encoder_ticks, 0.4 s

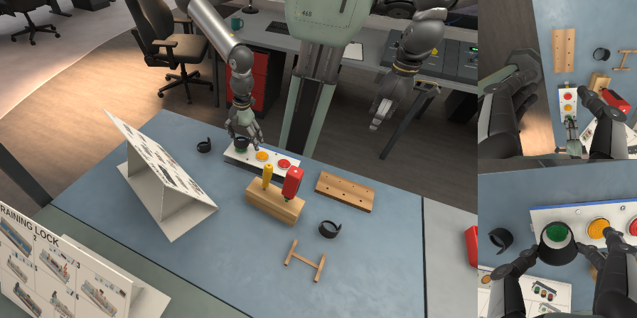R joints 90 30 -112 100 -68 -4 70, 496 -139 116, 0 1 -100, 0 100 1, 52, tips 0 -36 144, 23 78 145, 0 34 146, -23 78 145. L joints 129 53 -123 124 -77 18 -32, 444 275 319, 1 0 -100, 99 -15 1, 65, tips 0 42 145, 23 -40 147, 0 -40 147, -23 -41 147. Torso joints 832. Base. Camera 1148 154 759, -62 -28 -73, -44 90 2
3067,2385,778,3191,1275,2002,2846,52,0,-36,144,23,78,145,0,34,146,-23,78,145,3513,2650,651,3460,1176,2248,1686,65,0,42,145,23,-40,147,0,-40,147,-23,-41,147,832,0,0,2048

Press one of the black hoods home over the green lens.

3067,2389,777,3190,1277,2002,2842,37,0,5,128,23,78,145,0,-22,115,-23,77,145,3513,2650,651,3459,1176,2248,1686,65,0,42,145,23,-40,147,0,-41,147,-23,-41,147,832,0,0,2048
